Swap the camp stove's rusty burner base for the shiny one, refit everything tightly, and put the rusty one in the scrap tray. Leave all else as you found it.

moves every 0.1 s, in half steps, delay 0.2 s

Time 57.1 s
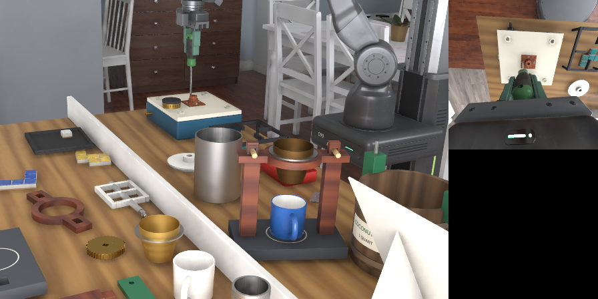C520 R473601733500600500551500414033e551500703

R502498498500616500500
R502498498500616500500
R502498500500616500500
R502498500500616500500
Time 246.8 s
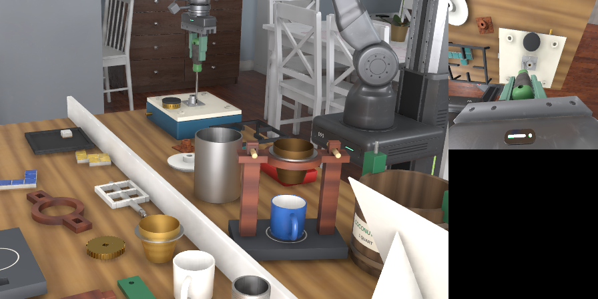C520 R478603723499600501443499582033e555498699

hold
R502498498
hold
hold
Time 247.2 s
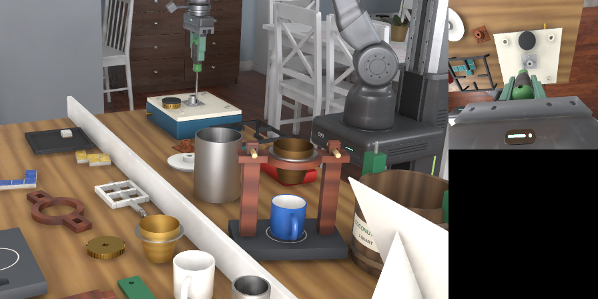C520 R478603723499600500451499587033e555498699

R502502498500496500500
R502504498500502500500
R502504498500532500500
R502504502498560500500
R502504502498546500500
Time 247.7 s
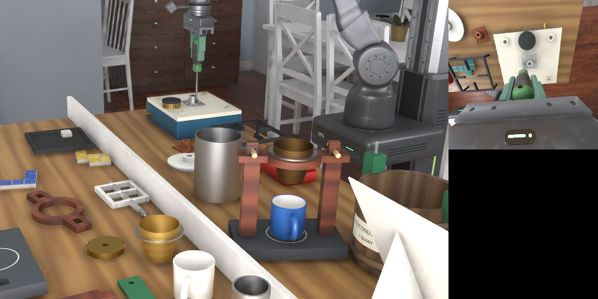C520 R478603723499600501454499589033e555498698

R502504498500522500500
hold
hold
R502478498500506500507
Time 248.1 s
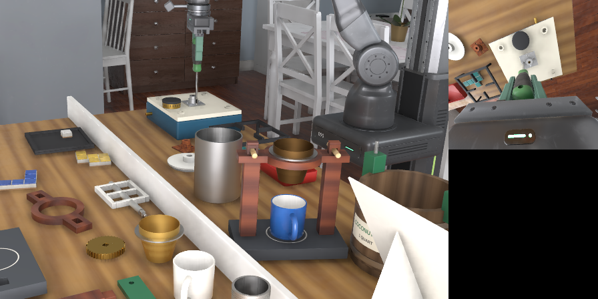C520 R478603723500600500476500597033e555498699

R500450498500504500500
R495424493502488502500
R489402484507468505500
R489454480513442504500
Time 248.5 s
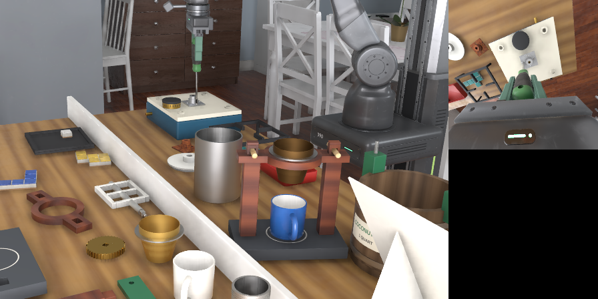C520 R477600723500600501476499597033e556498698

R477492482518422501500
R477500482520414500500
R480500478522414500500
R480498478523416498500
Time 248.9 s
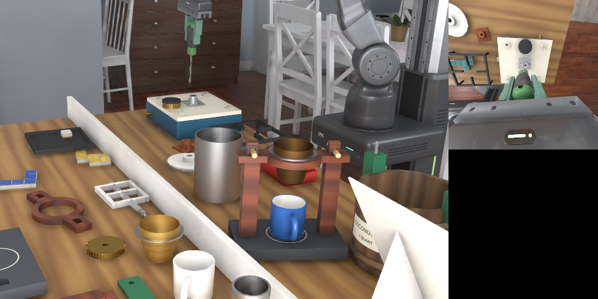C520 R473589719495599510434489575033e560495695

R478498476525416494500
R474498477526418490500
R476496475528418489500
R476496477529418485500
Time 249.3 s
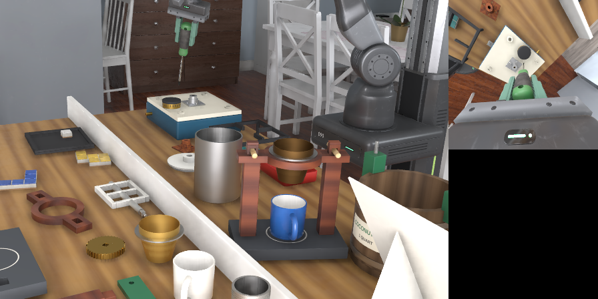C520 R469589715488597521405483526033e560495691

R478496478531420483500
R476496477532422481500
R478498476534422480500
R476498477535424476500
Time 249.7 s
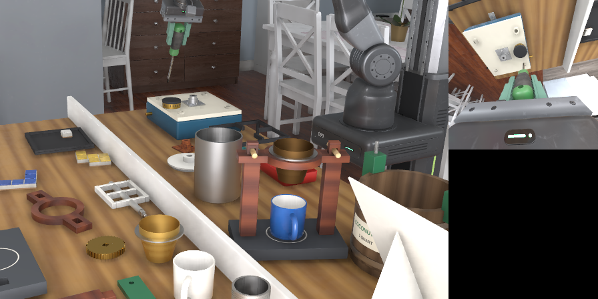C520 R462589709481592534410498457033e557497687

R478500478537424474500
R480502478537426472500
R478506476540428469500
R476506477540430467500
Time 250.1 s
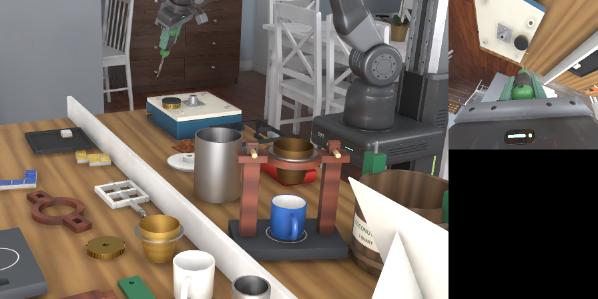C520 R457589704474585546450529418033e554499683

R476510477541432465500
R478514476543434463500
R478518476545434461500
R478522476546436457500
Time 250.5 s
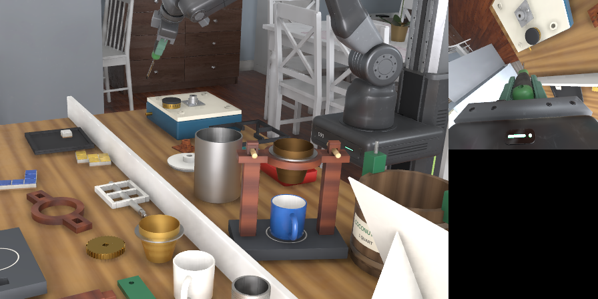C520 R451592699469577556506560420033e549502678

R476526475546440455500
R478536478546442455500
R476544477547444453500
R478556478549446452500
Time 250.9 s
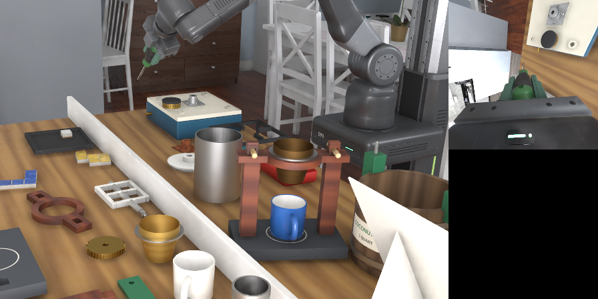C520 R446596695465568564553571454033e542508672

R476570475551450450500
R478580476552452448500
R478580476550454446500
R480580478550458446500
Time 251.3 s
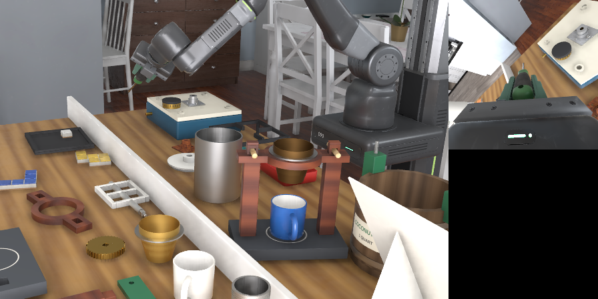C520 R440611689460555573587548512033e532519666

R483578481547464451500
R488574488528478470500
R495572493510492490500
R500560498
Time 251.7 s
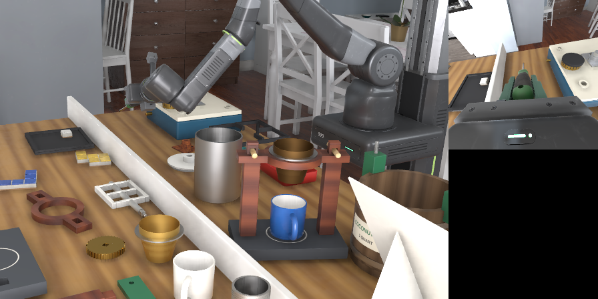C520 R436627685457545578589506545033e521535659

R505546497
R507534493
R508530489
R508532491
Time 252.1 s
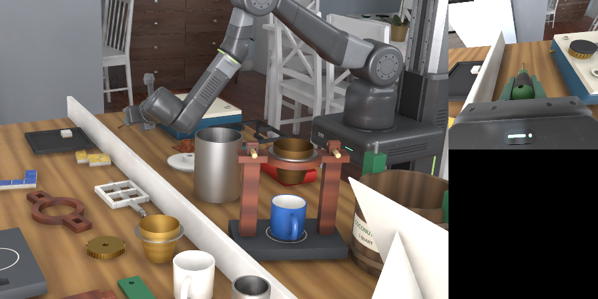C520 R435641684456543579587500549033e516545657

R505532493
R505528493
R505528495
R505524495
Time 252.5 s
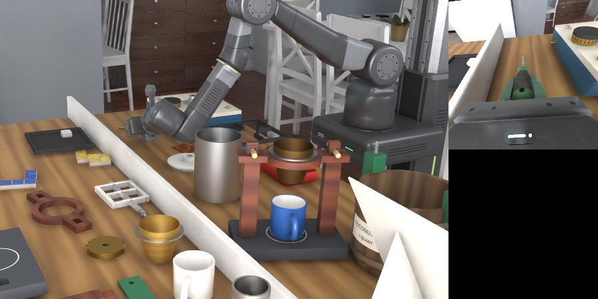C520 R436647682456543579587500549032e514551654

R505522497
R504512499
hold
hold
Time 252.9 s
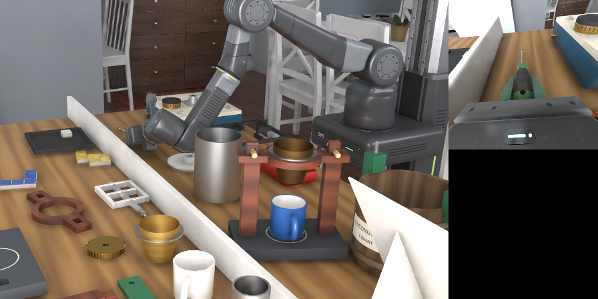C520 R437653681456543579587500549032e513555653

R502498500498500500507
hold
R502498500498500500516
hold
hold
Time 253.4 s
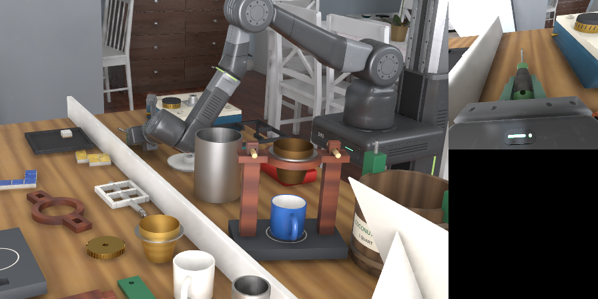C520 R437654681456543579587500549032e513555653

hold
hold
hold
hold
hold
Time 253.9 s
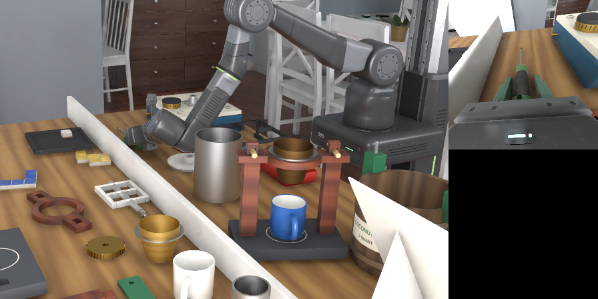C520 R437654681456544578587500549048e513555653

hold
R505476495
R508450489500500500504
R516426489
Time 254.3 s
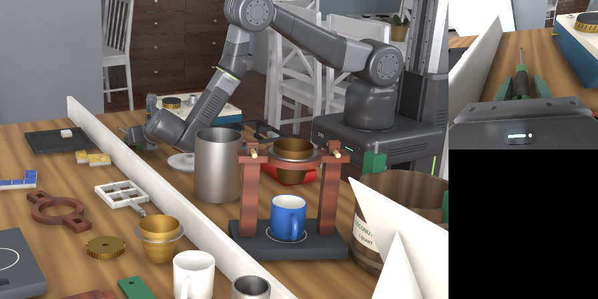C520 R437654681456544578587500549048e513555653

R523418498498500498509
R536426527491498492500
R545442557482496489507
R549456578476494486500
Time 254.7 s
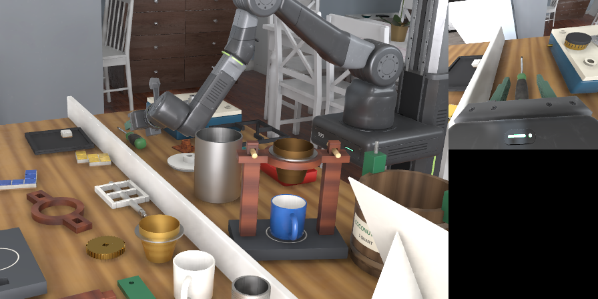C520 R440640679456545578587500549057e519543653

R552466586476494484508
R553470589476494484500
R552472586476494486506
R546474575480494488500
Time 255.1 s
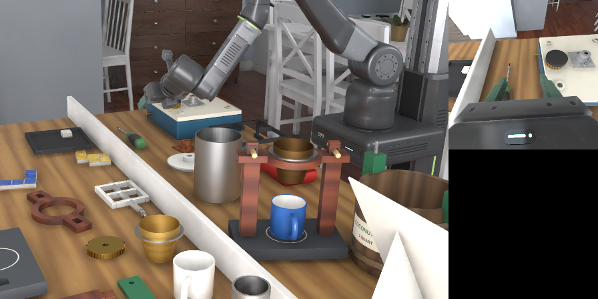C520 R450630694458560568585499553072e528523667

R538478562484496489500
R528482546487496492500
R522486534491498494500
R513492519
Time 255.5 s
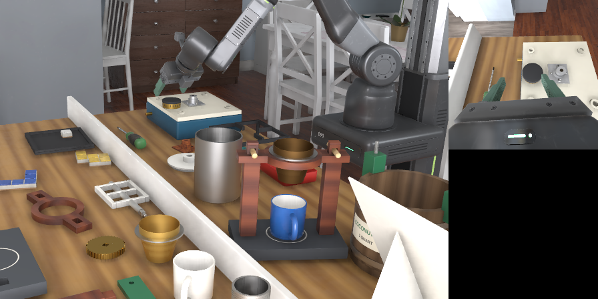C520 R459625710462574556582500557078e537510682

R505496505500500498503
hold
R502498498500500500500
hold
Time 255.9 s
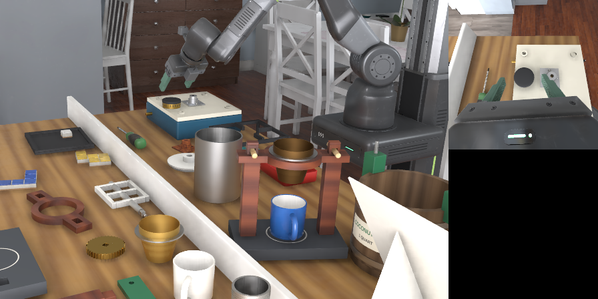C520 R462623715463577552582500558078e540507685

hold
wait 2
R499516506500500500495
R494536513500500500491
R491548519
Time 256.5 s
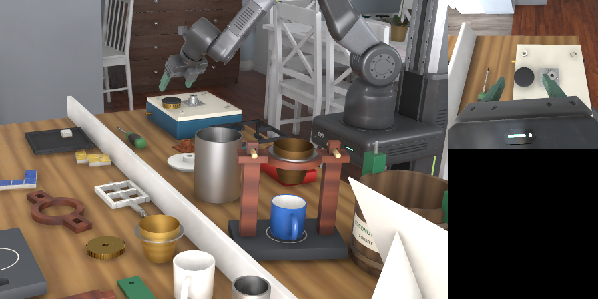C520 R462623715464577552582499558081e540507685

R491548519500500502489
R491538517
R492526513
R497512508
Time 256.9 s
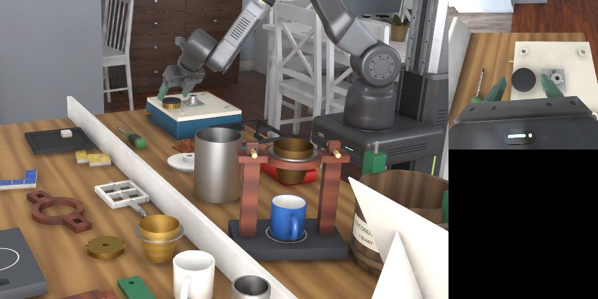C520 R460631718464577552582499558075e533513687

hold
hold
R502498498500500500460
R502500498500500500460
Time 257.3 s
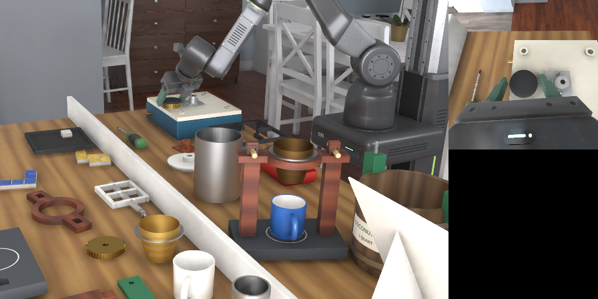C520 R458636720463577552582500558070e530516689

R502498498500500500460
R502498500
R502498500500500500490
R504498501500500500490
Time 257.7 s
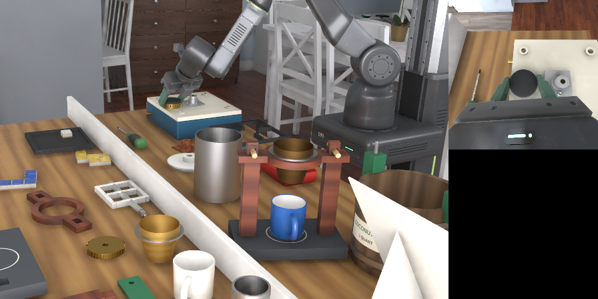C520 R458636720463577552582500558057e530516689

R504498499500500500490
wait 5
R502474500
R506450503
R529444517496500497500
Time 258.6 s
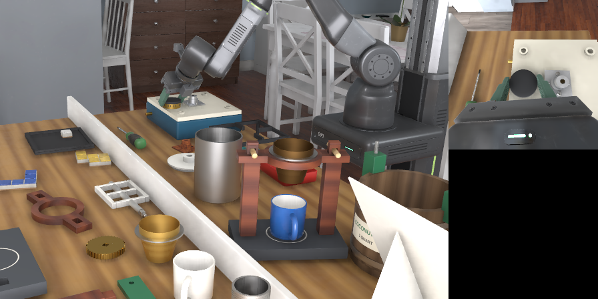C520 R458636720463577552582500558057e530516689

R553458534493500495500
R563474544491500494500
R562490541491500494500
R546506528493500495500
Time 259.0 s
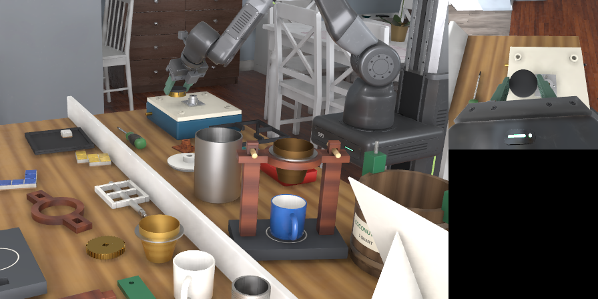C520 R462628723465579550581500558057e539508691

R527514517
R513510506
hold
hold
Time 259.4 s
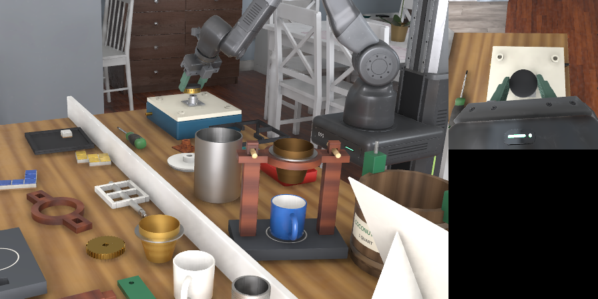C520 R473627730468583545581500558057e544505696

hold
hold
R502500498
R502504498
R502506498
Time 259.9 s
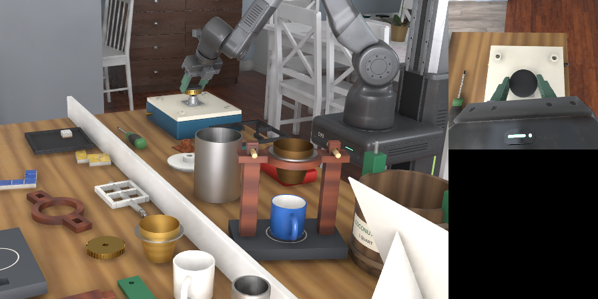C520 R474628731468583545581500558057e543505696

R502506498
R502504498
R504502499
R505500497
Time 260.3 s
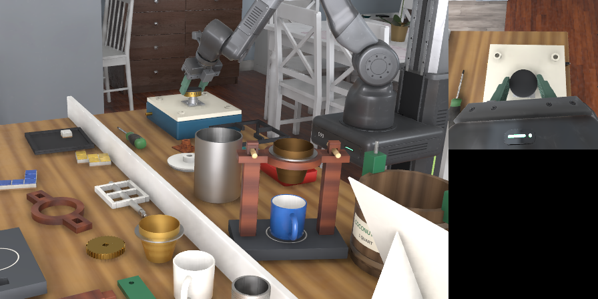C520 R474630731468583545581500558057e542506697

R505500495
R505500495502500500500
R505500497506502503500
R504502499509502508500
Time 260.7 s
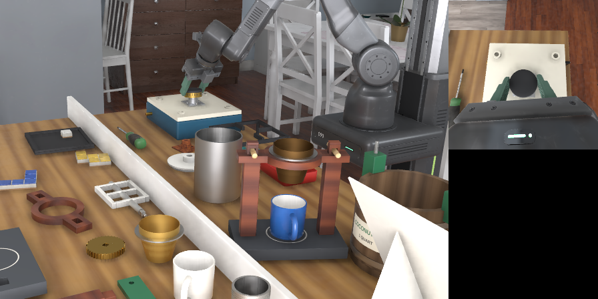C520 R474631730468583546581500558057e542506697

R502504500510500510500
R502504500509498508500
R502504498
R502502498502500500500
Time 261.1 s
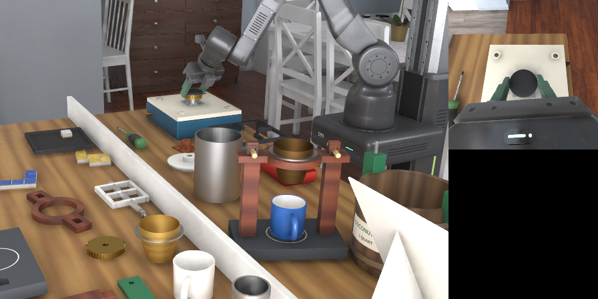C520 R474632730465579550582500557057e540507697

hold
hold
R502498498
hold
hold
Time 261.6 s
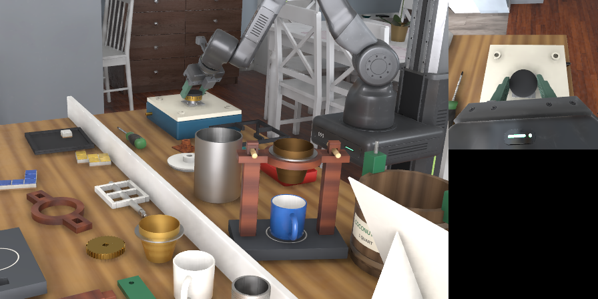C520 R474632730464577552582500558057e539508697

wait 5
R502498498500500500517
hold
hold
hold
R502498500
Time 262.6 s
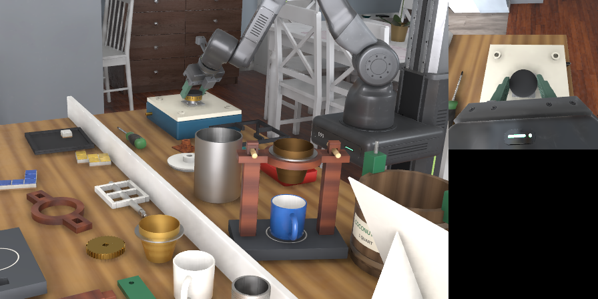C520 R474632730464577552582499558057e539508697

hold
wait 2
R505476495
R510452490500500502497
R523436472
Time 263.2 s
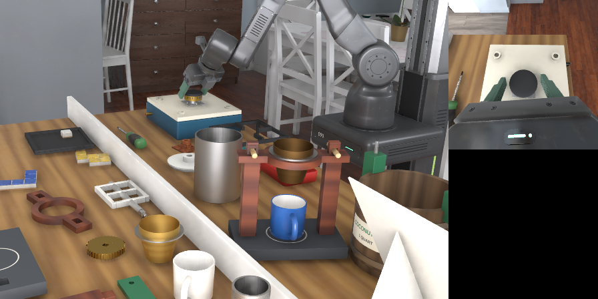C520 R474632730464577552582499558074e539508697

R539436454500502500500
R555462431500504498500
R566494416500506500491
R569512409500506500500
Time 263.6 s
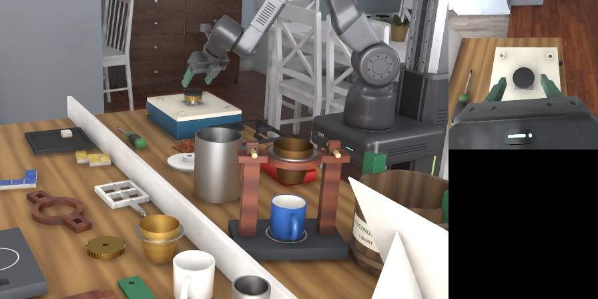C520 R479621724463577552582500557071e551500692

R571516409498504500494
R571516407498504500500
R573518407498506498495
R571518407498506498500
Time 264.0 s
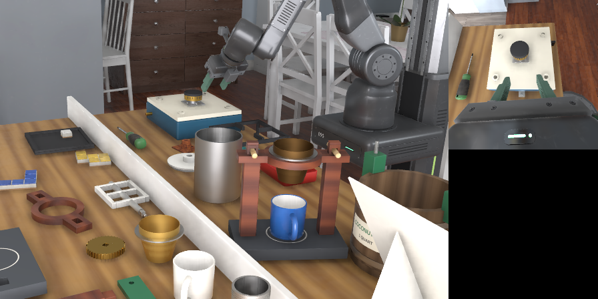C520 R491621708465577553584500555056e558497681

R571518409498504500495
R571516411498504500500
R568516413498506498496
R561516421
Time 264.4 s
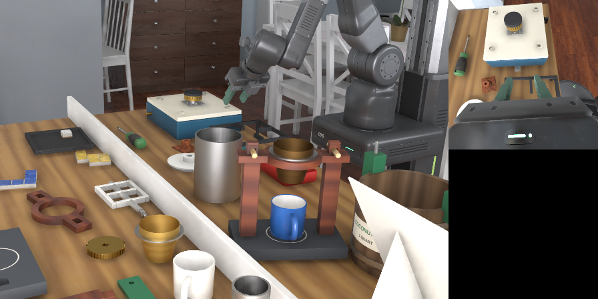C520 R508625685467578553586501552046e563497668

R552514434500504500500
R539510450500504500500
R527508464
R513504482
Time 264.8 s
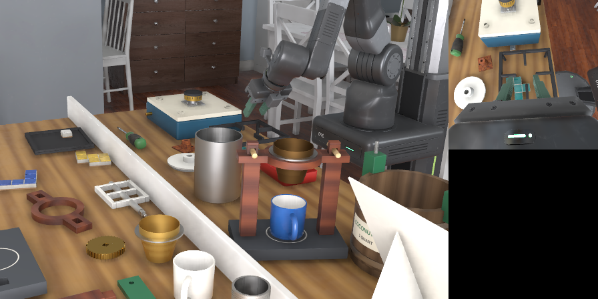C520 R520628670469578554587500549042e570499655

hold
hold
hold
hold
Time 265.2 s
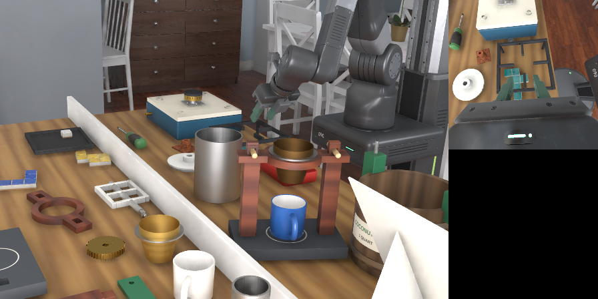C520 R525629663470578555588500548042e572500651

hold
hold
R500500502
R499500504
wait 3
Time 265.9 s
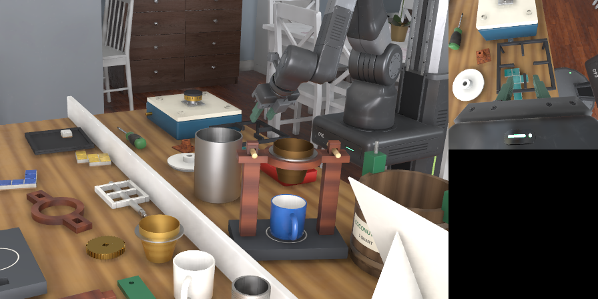C520 R525629664470578554588500548042e572500651

R499522504498500500492
R498548510498500500485
R496562513
R496564513500500500484
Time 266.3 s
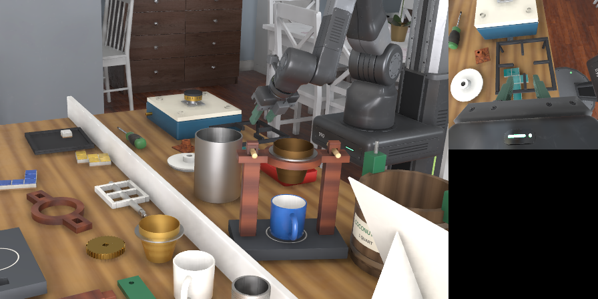C520 R524633664470579554588500548042e571501650

R496552513
R496538513
R498518510
hold
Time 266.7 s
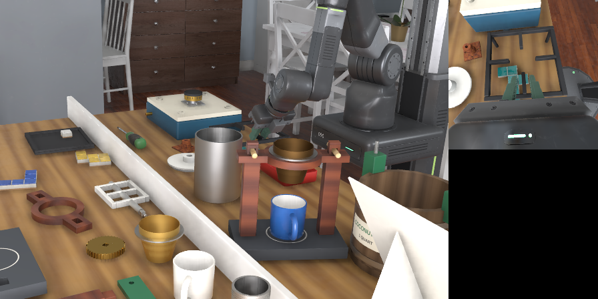C520 R523645667470578554588500548026e560510643

hold
R500500502500500500474
R500500502
hold
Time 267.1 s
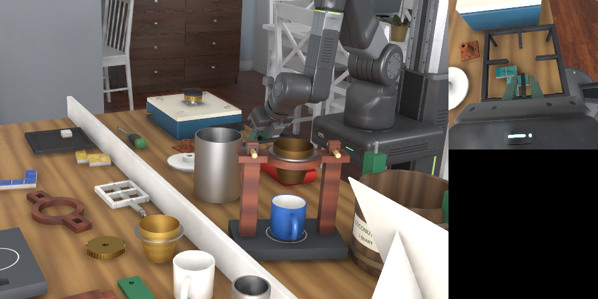C520 R523646668470579554588500548026e557511642

hold
hold
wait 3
R502472500
R502442500
